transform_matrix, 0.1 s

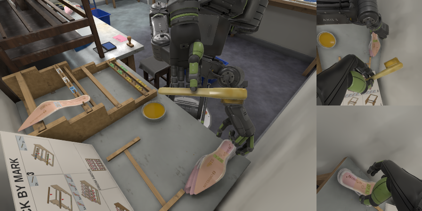R 611 175 903, 30 -22 -93, 59 81 0, 64, tips 15 7 124, 23 86 125, 6 86 125, -10 40 66, -21 39 60. L 660 20 1160, 91 21 -36, 38 -11 92, 4, tips 13 -38 123, 21 -55 126, 4 -58 125, -14 -58 120, -28 -65 110. Base. Camera 925 11 1387, -64 -18 -75, -26 97 -1
right matrix: -0.753 0.586 0.300 0.611 0.544 0.810 -0.218 0.175 -0.371 -0.001 -0.929 0.903; gripper: 0.064; thumb: 0.015 0.007 0.124; index: 0.023 0.086 0.125; middle: 0.006 0.086 0.125; ring: -0.010 0.040 0.066; little: -0.021 0.039 0.060
left matrix: -0.149 0.382 0.912 0.660 0.972 -0.113 0.206 0.020 0.181 0.917 -0.355 1.160; gripper: 0.004; thumb: 0.013 -0.038 0.123; index: 0.021 -0.055 0.126; middle: 0.004 -0.058 0.125; ring: -0.014 -0.058 0.120; little: -0.028 -0.065 0.110
base: 0.000 0.000 0.000

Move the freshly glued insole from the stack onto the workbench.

right matrix: -0.788 0.528 0.317 0.619 0.485 0.849 -0.208 0.170 -0.379 -0.010 -0.925 0.888; thumb: 0.016 0.007 0.124; middle: 0.006 0.087 0.125
left matrix: -0.149 0.382 0.912 0.660 0.972 -0.113 0.206 0.020 0.182 0.917 -0.355 1.160; gripper: 0.000; thumb: 0.014 -0.049 0.119; index: 0.021 -0.047 0.124; middle: 0.004 -0.057 0.125; ring: -0.013 -0.056 0.119
